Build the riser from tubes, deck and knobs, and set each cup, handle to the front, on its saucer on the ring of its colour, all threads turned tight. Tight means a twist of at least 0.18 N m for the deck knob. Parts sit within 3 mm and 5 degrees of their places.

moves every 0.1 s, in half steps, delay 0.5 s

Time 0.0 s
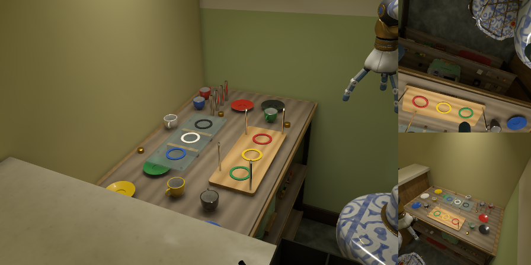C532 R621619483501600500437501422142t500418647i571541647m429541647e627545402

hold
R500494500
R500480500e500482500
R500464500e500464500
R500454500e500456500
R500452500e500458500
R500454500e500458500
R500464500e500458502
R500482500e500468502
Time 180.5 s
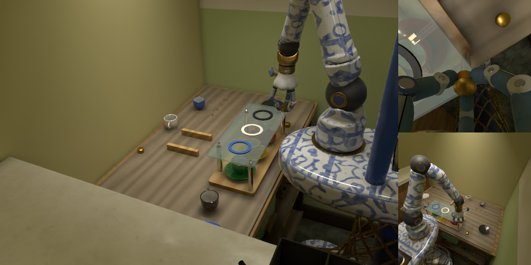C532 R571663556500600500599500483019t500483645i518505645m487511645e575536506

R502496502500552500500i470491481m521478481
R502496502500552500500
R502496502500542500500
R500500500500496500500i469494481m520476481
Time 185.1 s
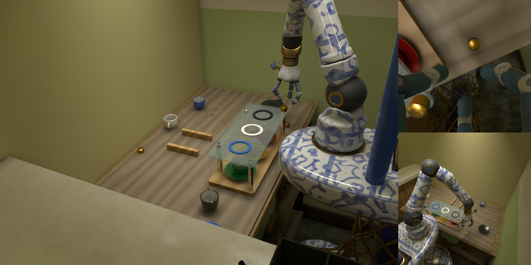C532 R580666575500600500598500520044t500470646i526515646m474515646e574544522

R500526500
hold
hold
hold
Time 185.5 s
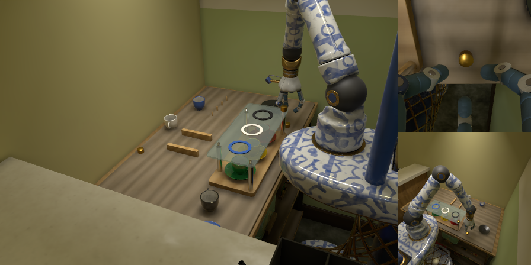C532 R582680578500600500581500559044t500470646i526515646m474515646e576551534

R500512500t500502500i498500500m502499500
R500526500t500501500
R500536500t500506499i492496498m508495498
R500540500t500503500i497498500m503498500
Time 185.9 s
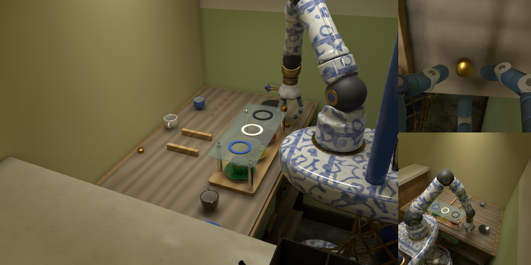C532 R582685578500600500580500560044t500470646i526515646m474515646e576553536

R500532500t500508501i494496501m506496501
R500522500t500510501i492495501m507496501
R500512500t500503499i497498499m504498499
R500504500t500501500i499499500m501499500
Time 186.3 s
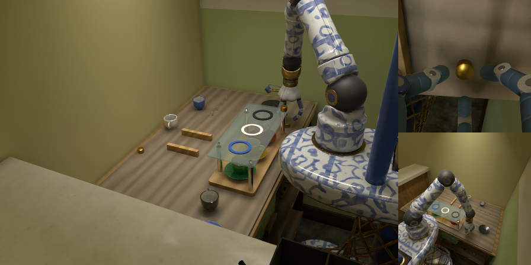C532 R582689578500600500580500560041t500471646i525515646m476514646e576556539

Rt500505498i496498498m505497498
Rt500511496i488493495m512493495
Rt500516493i481489490m518490490
Rt500516493i481489489m519489489
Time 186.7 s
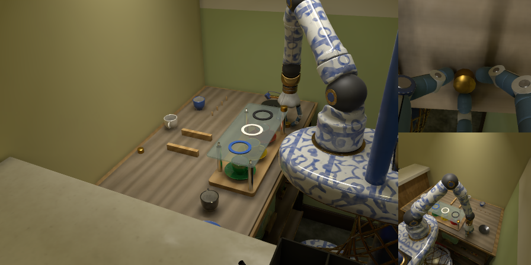C532 R582695578500600500580500560024t500480647i518510647m482510647e576560543

R500496500i482489490
R500480500
R500458500500498500500
R500432500500494498500
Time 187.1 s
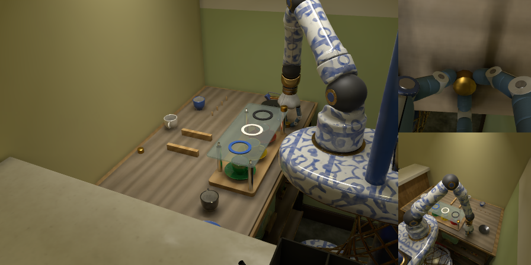C532 R582696578500600500580500560021t500482646i516510646m484509646e577560543

R498412500500486498500
R494410498500468500500
R488418494498448500500
R476428490498438500500
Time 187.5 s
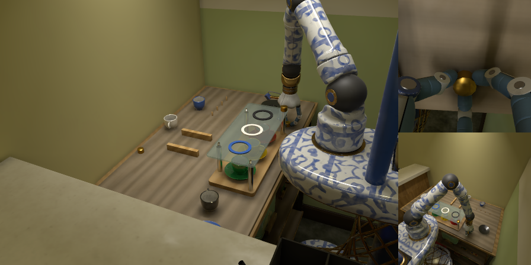C532 R582693578500600500580500560020t500482646i515510646m485509646e576557540

R462434486500436500500
R452444482500436500500
R444452480500436498500
R438460478498436498500
